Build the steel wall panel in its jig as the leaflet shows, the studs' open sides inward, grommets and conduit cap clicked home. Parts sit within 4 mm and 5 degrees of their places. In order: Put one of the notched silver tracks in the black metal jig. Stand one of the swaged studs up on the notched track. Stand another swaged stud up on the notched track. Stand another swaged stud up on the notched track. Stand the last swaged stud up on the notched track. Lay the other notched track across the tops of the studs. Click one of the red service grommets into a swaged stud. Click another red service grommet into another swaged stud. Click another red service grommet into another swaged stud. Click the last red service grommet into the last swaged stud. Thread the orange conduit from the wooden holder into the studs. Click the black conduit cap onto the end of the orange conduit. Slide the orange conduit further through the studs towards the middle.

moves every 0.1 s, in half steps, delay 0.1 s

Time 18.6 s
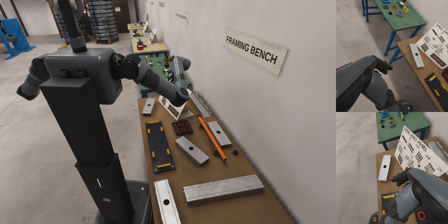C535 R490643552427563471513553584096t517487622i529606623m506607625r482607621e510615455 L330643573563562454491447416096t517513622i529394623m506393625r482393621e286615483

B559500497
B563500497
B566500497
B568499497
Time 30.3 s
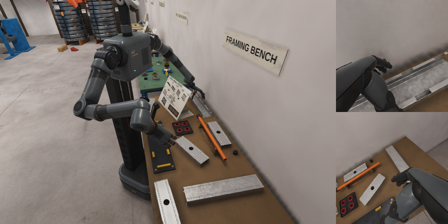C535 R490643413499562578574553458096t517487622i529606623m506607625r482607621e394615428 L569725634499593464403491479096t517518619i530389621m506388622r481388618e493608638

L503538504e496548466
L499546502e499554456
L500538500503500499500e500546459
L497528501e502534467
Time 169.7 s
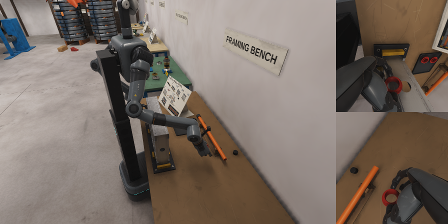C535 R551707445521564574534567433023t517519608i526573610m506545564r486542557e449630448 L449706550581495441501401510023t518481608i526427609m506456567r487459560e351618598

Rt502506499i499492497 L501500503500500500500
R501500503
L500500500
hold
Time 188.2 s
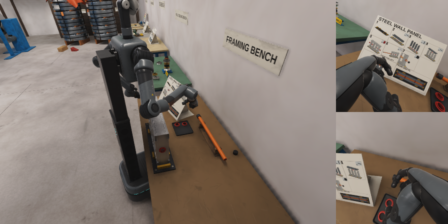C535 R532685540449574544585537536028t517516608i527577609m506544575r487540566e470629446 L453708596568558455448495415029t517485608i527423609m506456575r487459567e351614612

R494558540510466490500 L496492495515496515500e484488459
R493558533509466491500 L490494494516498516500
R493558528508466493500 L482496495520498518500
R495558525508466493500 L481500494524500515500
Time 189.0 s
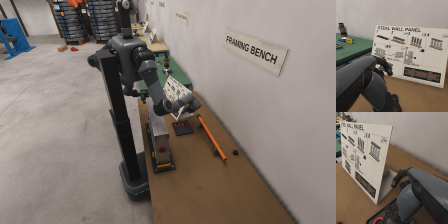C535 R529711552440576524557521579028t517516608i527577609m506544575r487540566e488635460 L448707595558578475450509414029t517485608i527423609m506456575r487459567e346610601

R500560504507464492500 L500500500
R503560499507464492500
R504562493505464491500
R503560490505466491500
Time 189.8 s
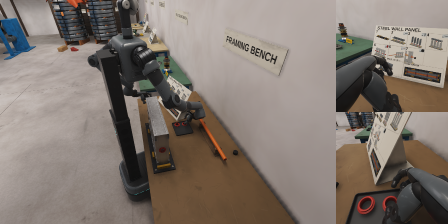C535 R528735551441581503518509598028t517516608i527577609m506544575r487540566e500639483 L448707595558578475450509414029t517485608i527423609m506456575r487459567e346610602

R501500498
hold
hold
R500512500500498500500
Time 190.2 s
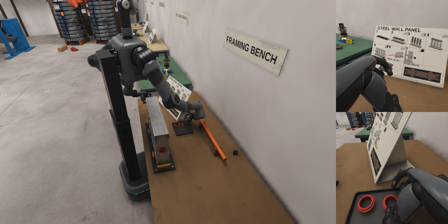C535 R529735550442581503518510598028t517516608i527577609m506544575r487540566e500639483 L448707595558578475450509414029t517485608i527423609m506456575r487459567e346610602

R501526498
R500528500
R501524498
R503520499
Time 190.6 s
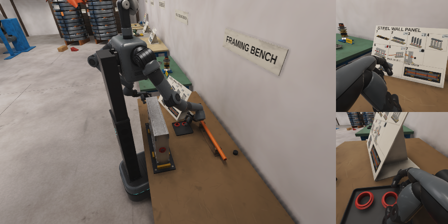C535 R529740550441581503517510598028t517516608i527577609m506544575r487540566e501639488 L448707595558578475450509414029t517485608i527423609m506456575r487459567e346610602

R500516500
R500510500
R500506500
hold
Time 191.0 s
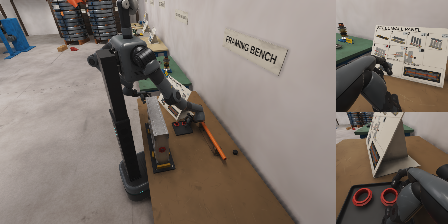C535 R529743550441581503517510598028t517516608i527577609m506544575r487540566e502639493 L448707595558578475450509414029t517485608i527423609m506456575r487459567e346610602

hold
Rt500503500i500497500
Rt500505500i499495500
hold
Rt500504500i499495500
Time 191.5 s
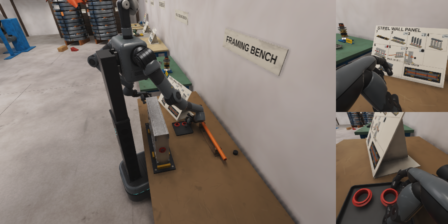C535 R529743550442581503517510598024t517519608i526574609m506544575r487540566e503639494 L448707595558578475450509414029t517485608i527423609m506456575r487459567e346610602

Rt500500499i500499499
Rt501502499i500497499m500500498r500500499
Rm500500497r500500497
Rt501504499i500496499
Rt500505499i500495499m500500497r500500497
Ri500494499m500500497r500500497
Ri500495499m500500497r500500497
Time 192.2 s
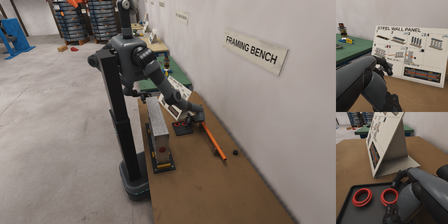C535 R529743550442581502517510598023t517519608i526573609m506544572r487540563e503639494 L448707595558578475450509414029t517485608i527423609m506456575r487459567e346610602

Rm500500497r500500497
R500496500m500500497r500500497
R500488500t501503499i500497499m500500497r500501498
R500480500r500502499
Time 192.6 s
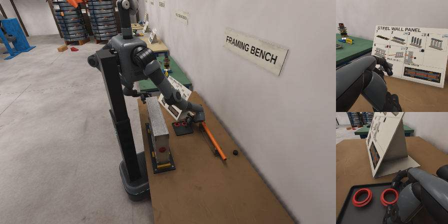C535 R529742550441581502517510598023t517519608i526573609m506544568r487540560e502639493 L448707595558578475450509414029t517485608i527423609m506456575r487459567e346610602

R498474499r500501501
R500468500m500500501
R498468499
R497480501
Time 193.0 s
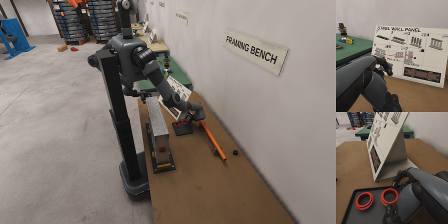C535 R529737550442581502517510598023t517519608i526573609m506544567r487541559e501639486 L448707595558578475450509414029t517485608i527423609m506456575r487459567e346610602

R498494499
hold
hold
hold
R502474492500504504500
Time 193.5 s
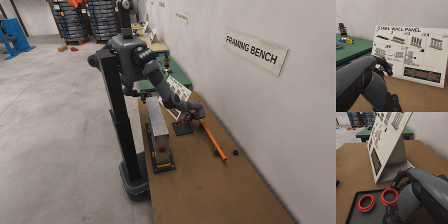C535 R529735550442581502518510598023t517519608i526573609m506544567r487541560e500639483 L448707595558578475450509414029t517485608i527423609m506456575r487459567e346610602

R503450479498508508500
R502436455495514513500t500503499i500496498e495478426
R502430439494518519500t500504499i500495498m500500499
R503432429494520524500r500501499
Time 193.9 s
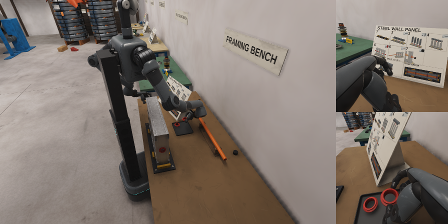C535 R529725545438578505523513596023t517519608i526573609m506544567r487541560e499637473 L448707595558578474450509414029t517485608i527423609m506456575r487459567e346610602

R503436424494522524500t500505499i499494498m500501498r500501498
R503438420494524524500m500501498
R503440417494524527500t501506499i500493498m500501498r500501498
R504442415494522527500m500500498
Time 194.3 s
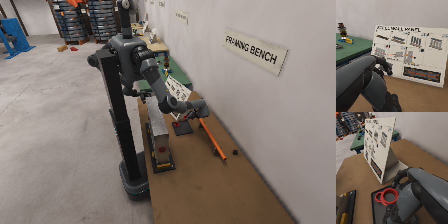C535 R530711529427568512536522591023t517519608i526573609m506545566r487542558e495630457 L448707595558578474450509414029t517485608i527423609m506456575r487459567e346610602

R505444413493522526500
R505446413493524526500
R503446412493524526500
R502446414494522524500
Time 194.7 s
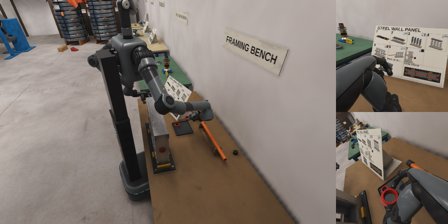C535 R530698511419554523546534582023t517519608i526573609m506545564r486543557e491621444 L448707595558578475450509414029t517485608i527423609m506456575r487459567e346610602

R503446412494522524500
R503446412494524527500
R503446412494524527500
R503446412494522524500e490446469
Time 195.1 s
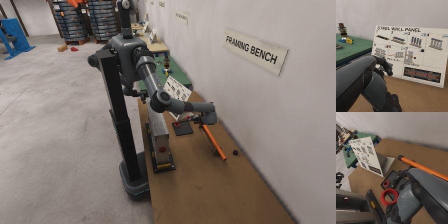C535 R531686493416541535553547571023t517519608i526573609m506545564r486543557e486610435 L448707595558578475450509414029t517485608i527423609m506456575r487459567e346610602

R503446412494522524500
R503446412493524526500
R500446413493524526500
R500446413494522524500
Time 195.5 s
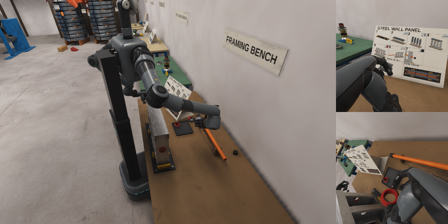C535 R531673475417529548555560559023t517519608i526573609m506545564r486543557e483599429 L448707595558578475450509414029t517485608i527423609m506456575r487459567e346610602

R500446413494522524500
R501444416494522524500
R500444418494522524500e499458493
R500452429496518520500e506466497
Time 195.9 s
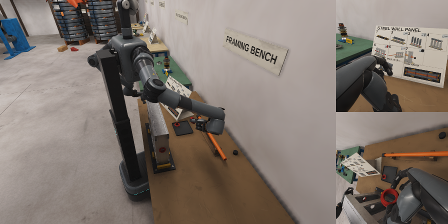C535 R531661456423518561553572546023t517519608i526573609m506545564r486543557e481589426 L448707595558578475450509414029t517485608i527423609m506456575r487459567e346610602

R500462447497514517500
R499478472
hold
Rt501505499i500495498
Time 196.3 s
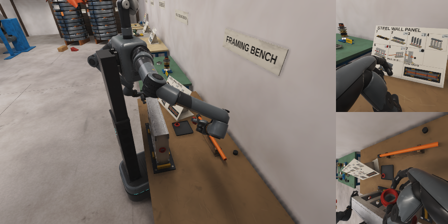C535 R531652445428511569549579538023t517519608i526573609m506545564r486543557e481584426 L448707595558578475450509414029t517485608i527423609m506456575r487459567e346610602

Rt501503499i500496499m500500501r500499500
R500500500m500500502r500499501 B500500499
Rm500500503r500499502 B500500492
Rr500499502 B500500480
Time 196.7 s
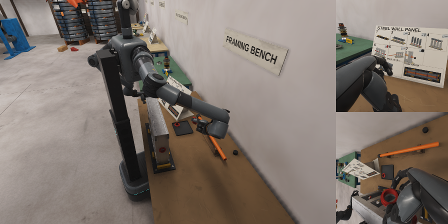C535 R532652445428511569548579538023t517519608i526573609m506545565r486542557e481584426 L448707595558578475450509414029t517485608i527423609m506456575r487459567e346610602

R498500499 B500500464
R497500498500502500500 B500500451
B500500440
B500500433
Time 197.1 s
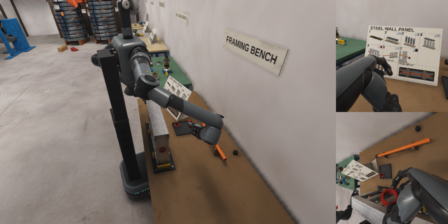C535 R522652435435511575552579533023t517519608i526573609m506545567r487541559e471584421 L453707592555578469442509419029t517485608i527423609m506456575r487459567e352610608

R498500499 L500500500 B500500428
B500500426
B500500426
B500500431
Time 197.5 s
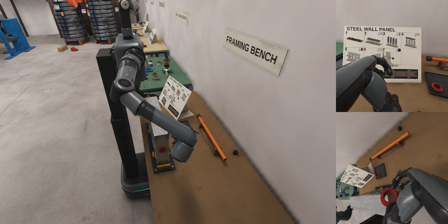C535 R498652416453511587558579522023t517519608i526573609m506545567r487541559e445584413 L464707584547578458426509433029t517485608i527423609m506456575r487459567e369610622

B500500438
L500500500 B500500448
R502500501 B500500459
B500500472
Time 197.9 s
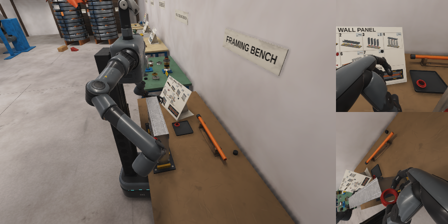C535 R474652404470511595561579510023t517519608i526573609m506545567r487541559e420584411 L472707576539578450415509448029t517485608i527423609m506456575r487459567e386610630

B500500487
R503500502499498502500
L499500502
hold
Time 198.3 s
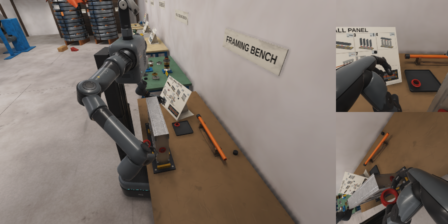C535 R467653401475511596561579507023t517519608i526573609m506545567r487541559e414584412 L474707573536578448412509453029t517485608i527423609m506456575r487459567e391610632

hold
R500498500 L500500500
hold
hold
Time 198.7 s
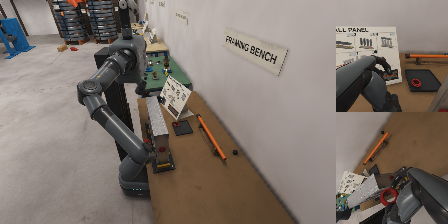C535 R467652402474511596561579507023t517519608i526573609m506545567r487541559e415584411 L474707573536578448412509453029t517485608i527423609m506456575r487459567e390610632

L519518495496502503500
L540536490493506505500
L561544486487510507500
L575546480484512509500
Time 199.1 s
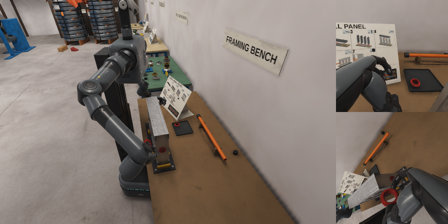C535 R467652402474511596561579507023t517519608i526573609m506545567r487541559e415584411 L478711572534577446411507454029t517485608i527423609m506456575r487459567e394614632

L583544475484510507500
L583538466491508509500
L575534455500506509500
L571532446506504510500
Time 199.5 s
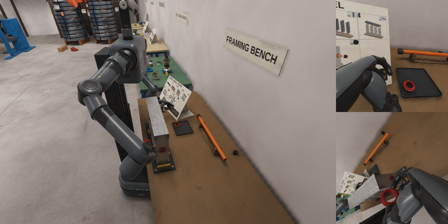C535 R467652402474511596561579507023t517519608i526573609m506545567r487541559e415584411 L495720566526572436408497460029t517485608i527423609m506456575r487459567e414627636

L563536439511502513500
L554540439516502513500
L538544452513502509500
L521542470510502508500
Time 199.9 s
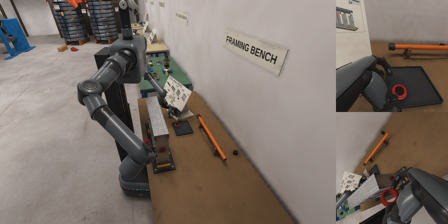C535 R467652402474511596561579507023t517519608i526573609m506545567r487541559e414584411 L508728553519578441408493462029t517485608i527423609m506456575r487459567e436637632

L508526486
hold
hold
hold
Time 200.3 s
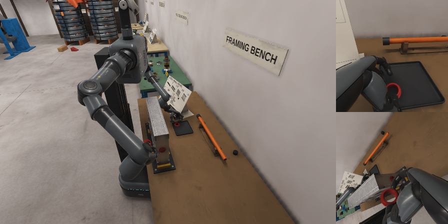C535 R467652402474511596561579507023t517519608i526573609m506545567r487541559e414584411 L511734549516581444408492462029t517485608i527423609m506456575r487459567e442641627

hold
hold
L499514502
L499526502500498500500
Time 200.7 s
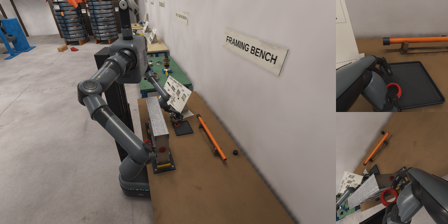C535 R467652402474511596561579507023t517519608i526573609m506545567r487541559e415584411 L511735549516581444408492462029t517485608i527423609m506456575r487459567e442640628

L499528502
L498524499
L499520502
L500514500
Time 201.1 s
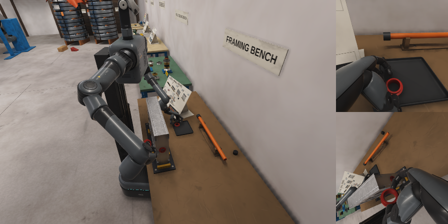C535 R467652402474511596561579507023t517519608i526573609m506545567r487541559e415584411 L511740549516581444408491461029t517485608i527423609m506456575r487459567e442642624

L500510500
L500506500
hold
hold
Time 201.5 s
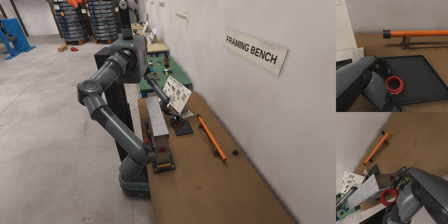C535 R467652402474511596561579507023t517519608i526573609m506545567r487541559e415584411 L511742550516581444408492461029t517485608i527423609m506456575r487459567e442643622

Lt500497500i500502501
Lt500495500i499505501
hold
Lt500496500i499505500
Lt500501500i500501499
Lt501498499i500503498m500500499r500500499
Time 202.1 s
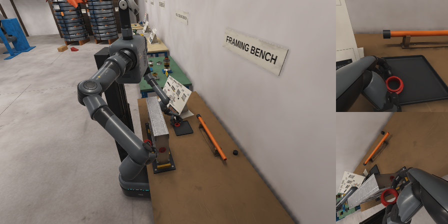C535 R467652402474511596561579507023t517519608i526573609m506545567r487541559e415584411 L511742550516581444408492461023t517481608i526426610m506456575r487459567e442643622

Li500504498m500500497r500500497
Lt501496499
Lt500496499i500505499m500500497r500500497
Lm500500497r500500497
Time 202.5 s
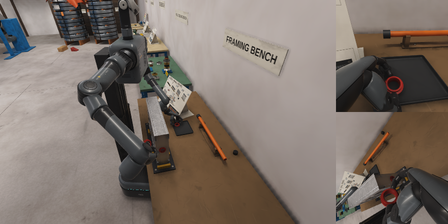C535 R467652402474511596561579507023t517519608i526573609m506545567r487541559e415584411 L511742550516581444408492461023t517482608i526427609m506456572r487459564e442643622

Lt500496499m500500497r500500497
Lt501497499i500504499m500500497r500500497
L502494501i500503499m500500497
Rt499503500m500499501r500500501 L502488501r500499498
